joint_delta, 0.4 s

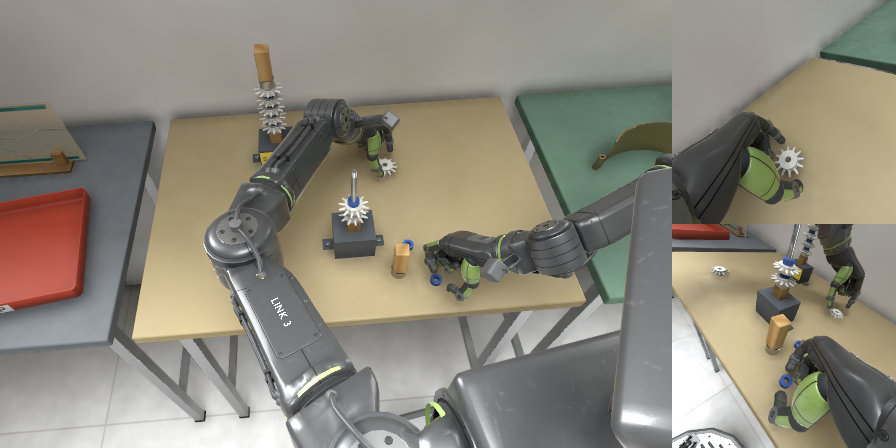R joints 85 37 -105 137 -145 62 -78, 336 4 27, -12 33 -94, 94 34 0, 18, tips 17 24 107, 17 70 108, 7 44 74, -10 41 65, -21 40 59. L joints 83 20 -88 59 101 -47 5, 628 16 44, -19 -29 -94, -83 55 0, 37, tips 15 -11 124, 15 -83 125, 6 -44 74, -10 -40 66, -22 -39 60. Torso joints 326. Base. Camera -2 261 767, 56 -12 -82, -24 -97 -2

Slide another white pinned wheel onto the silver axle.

R477494471455461464493501t500500500i500501500m500500500r500500500l500500500 L470465512432508508450501t500500500i500499500m500500500r500500500l500500500 B500500500
